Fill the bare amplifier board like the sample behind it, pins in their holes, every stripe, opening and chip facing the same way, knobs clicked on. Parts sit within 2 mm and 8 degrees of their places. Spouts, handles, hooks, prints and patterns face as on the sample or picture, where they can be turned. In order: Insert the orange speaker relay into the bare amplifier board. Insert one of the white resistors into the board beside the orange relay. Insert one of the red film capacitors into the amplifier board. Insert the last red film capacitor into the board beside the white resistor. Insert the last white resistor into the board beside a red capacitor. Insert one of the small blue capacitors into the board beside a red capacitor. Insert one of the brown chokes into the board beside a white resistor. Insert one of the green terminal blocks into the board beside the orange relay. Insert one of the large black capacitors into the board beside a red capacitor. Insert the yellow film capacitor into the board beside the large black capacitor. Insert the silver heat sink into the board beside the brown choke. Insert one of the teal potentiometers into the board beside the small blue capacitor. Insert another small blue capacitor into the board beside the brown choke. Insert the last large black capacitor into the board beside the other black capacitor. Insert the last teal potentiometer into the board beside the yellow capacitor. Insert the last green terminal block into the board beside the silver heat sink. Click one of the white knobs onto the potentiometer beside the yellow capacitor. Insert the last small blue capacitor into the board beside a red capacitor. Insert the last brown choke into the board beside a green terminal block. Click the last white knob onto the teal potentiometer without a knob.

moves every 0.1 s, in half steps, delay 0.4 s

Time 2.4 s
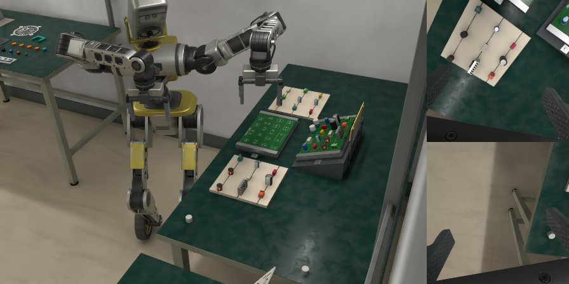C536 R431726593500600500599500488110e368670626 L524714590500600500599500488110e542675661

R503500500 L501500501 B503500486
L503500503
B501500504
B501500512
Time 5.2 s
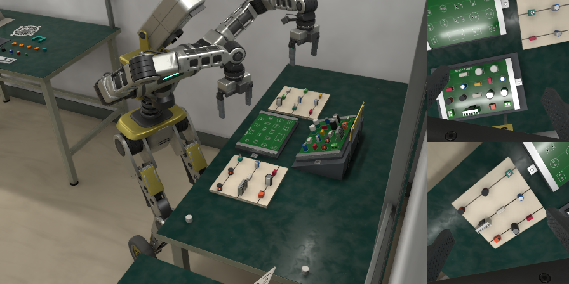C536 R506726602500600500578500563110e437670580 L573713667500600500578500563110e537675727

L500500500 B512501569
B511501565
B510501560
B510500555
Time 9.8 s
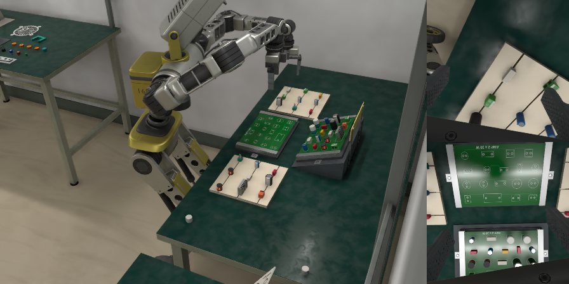C536 R544726651500600500526500597110e501670592 L568770743497600493598502481110e502716777

L508500491503514497500e510494496
L504500496501506499500e506494497
Le501500499
L500500500500500500500
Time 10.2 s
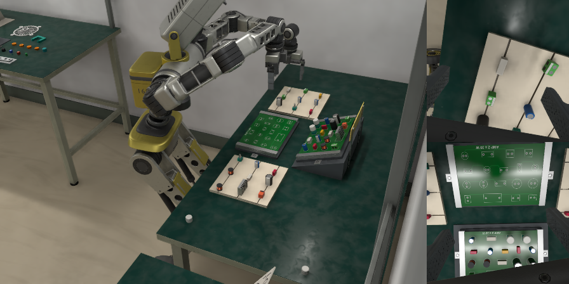C536 R544726651500600500526500597110e501670592 L571771739499600499592500460110e508715775

hold
hold
R498504493500500500460
R497512483500502500460
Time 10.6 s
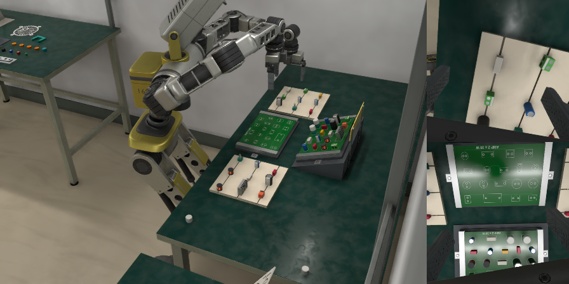C536 R544726651500600500526500597110e501670592 L572771738500600500590500456110e509715774

R492526459500504500460
R487540435500504500466
R484550415500504500500 L499500499
R481556404500506500500
R478558401500506500500
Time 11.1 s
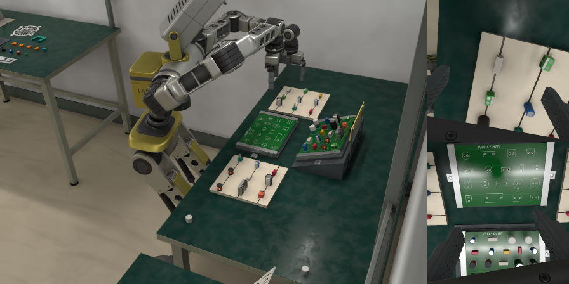C536 R543727649500600500526500597070e501670591 L572771738500600500590500455110e509715774

R478558399500506500500e463520420
R478558399499506501500e459520425
R479556400499508501500e457526429
R479558400500508500500e455532432
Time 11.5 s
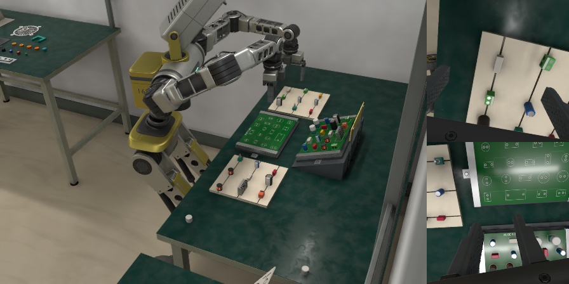C536 R541736635500600500529500596036e498674574 L572771738500600500590500456110e509715774

R479558400500506500500e452534435
R479556400500506500500e449536440
R479556400499506501500e448540445
R479558400499506501500e447546449
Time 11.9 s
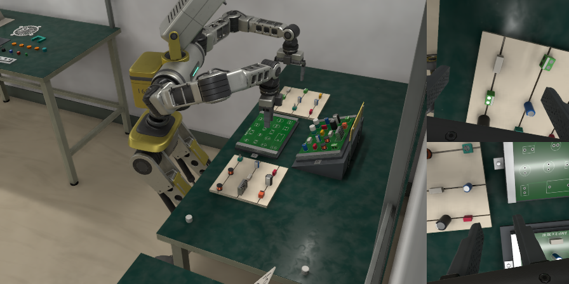C536 R535750610500600500534500594036e489679557 L572771738500600500590500456110e509715774

R479558400500506500500e444554452
R479558403499506499500e444554457
R481556407499506499500e450558466
R484556427499506501500
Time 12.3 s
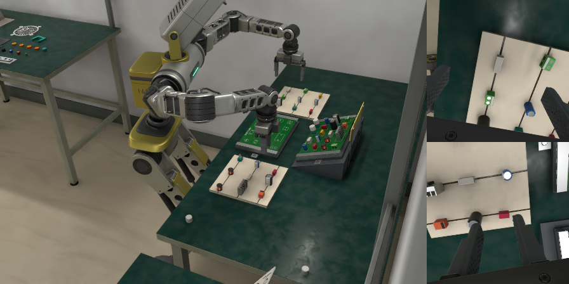C536 R532761591500600501538499592036e478687544 L572771738500600500590500456110e509715774

R489552448
R494532475
R500512492
hold
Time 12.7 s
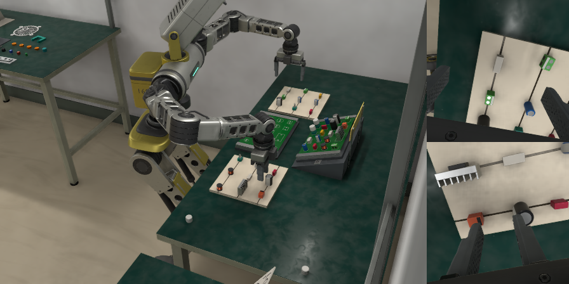C536 R527775567500600500543499590036e466699534 L572771738500600500590500456110e509715774

hold
hold
R500504503500502500500
R500510503
